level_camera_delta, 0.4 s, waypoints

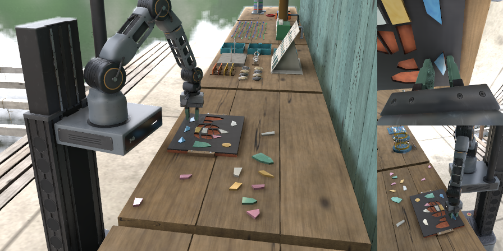R 6 650 1686, 0 100 0, -99 0 14, 28. Base. Camera 1506, -1 38 92, 100 2 0

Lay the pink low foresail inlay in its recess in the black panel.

R493485371501445501506 B500500500
